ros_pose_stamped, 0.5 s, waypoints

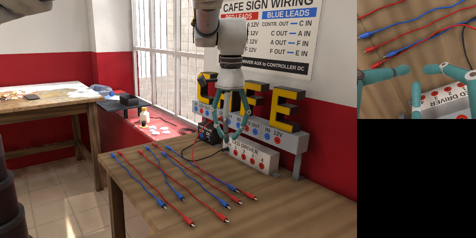R 603 -268 139, 3 0 -100, 80 60 2, 23, tips 0 -18 199, 16 9 200, -16 9 200. Base. Camera 53 -809 433, 54 78 -30, 82 -57 0
pose: {position: {x: 0.6031, y: -0.2679, z: 0.1391}, orientation: {x: 0.449, y: 0.893, z: 0.008, w: 0.011}}
gripper: {position: 0.0234}
thumb: {thumb_x: 0.0000, thumb_y: -0.0180, thumb_z: 0.1995}
index: {index_x: 0.0157, index_y: 0.0093, index_z: 0.1996}
middle: {middle_x: -0.0157, middle_y: 0.0091, middle_z: 0.1995}
base: {forward: 0.0000, left: 0.0000, turn_left: 0.000}

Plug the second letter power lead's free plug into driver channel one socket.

pose: {position: {x: 0.5892, y: -0.3482, z: 0.0681}, orientation: {x: 0.674, y: 0.739, z: -0.002, w: 0.000}}
thumb: {thumb_x: 0.0000, thumb_y: -0.0179, thumb_z: 0.1995}
index: {index_x: 0.0161, index_y: 0.0089, index_z: 0.1997}
base: {forward: 0.0001, left: 0.0000, turn_left: 0.000}
